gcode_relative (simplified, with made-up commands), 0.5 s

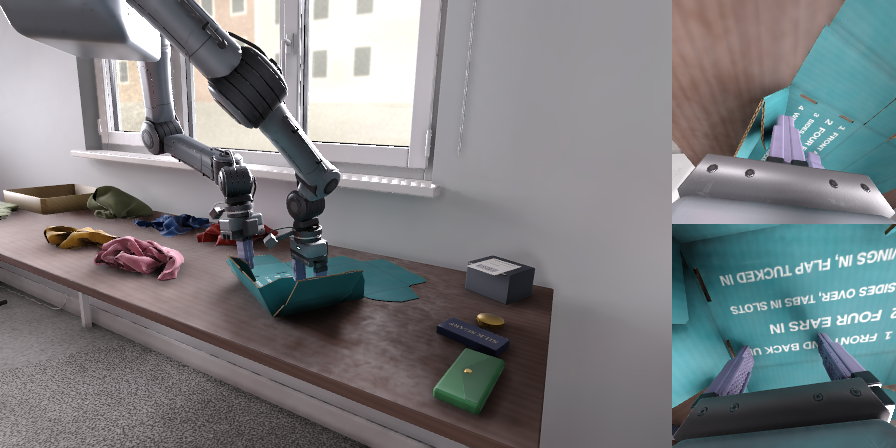R 422 -11 16, 7 3 -100, -38 93 0, 90. L 274 67 53, 13 -10 -99, 79 61 4, 0. Base. Camera 306 -902 387, 19 96 -23, 98 -18 4

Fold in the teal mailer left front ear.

T1 G91 G1 X0.0 Y0.0 Z0.0 A0.0 B0.0 C0.0 S89.9
T2 G91 G1 X-3.4 Y-9.9 Z-11.2 A1.1 B-0.8 C-6.8 S0.0
